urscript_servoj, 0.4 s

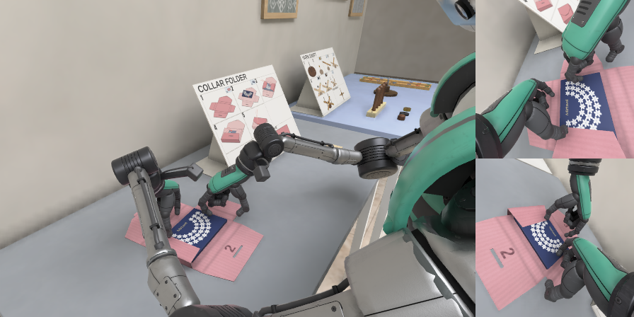R joints 45 23 -50 107 30 -78 23, 491 6 839, -2 -3 -100, 83 55 -3, 38, tips 15 11 114, 15 84 116, 6 44 74, -10 40 66, -21 39 60. L joints 52 25 -36 82 61 -77 -25, 573 101 843, -9 2 -100, -56 83 6, 47, tips 15 -4 123, 15 -89 124, 6 -44 74, -10 -40 66, -21 -39 60. Torso joints 235. Base. Camera 134 456 1289, 51 -73 -46, -81 -58 1
servoj([0.7801, 0.4000, -0.8784, 1.8653, 0.5300, -1.3671, 0.3931]) # right
rq_move(154) # right
set_thumb([0.015, 0.011, 0.114]) # right
set_index([0.015, 0.084, 0.116]) # right
set_middle([0.006, 0.044, 0.074]) # right
set_ring([-0.010, 0.040, 0.066]) # right
set_little([-0.021, 0.039, 0.060]) # right
servoj([0.8989, 0.4416, -0.6320, 1.4237, 1.0615, -1.3484, -0.4411]) # left
rq_move(129) # left
set_thumb([0.015, -0.004, 0.123]) # left
set_index([0.015, -0.089, 0.124]) # left
set_middle([0.006, -0.044, 0.074]) # left
set_ring([-0.010, -0.040, 0.066]) # left
set_little([-0.021, -0.039, 0.060]) # left
set_torso([0.235])
set_base([0.000, 0.000, 0.0000])

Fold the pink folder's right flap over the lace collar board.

servoj([0.7020, 0.5917, -0.7918, 1.9259, 0.6162, -1.0534, 0.1733]) # right
rq_move(156) # right
set_index([0.015, 0.083, 0.115]) # right
set_middle([0.006, 0.044, 0.075]) # right
servoj([0.8883, 0.4435, -0.6280, 1.4230, 1.0651, -1.3328, -0.4531]) # left
rq_move(135) # left
set_thumb([0.012, -0.006, 0.123]) # left
set_little([-0.021, -0.040, 0.059]) # left
set_base([0.000, 0.000, 0.0002])
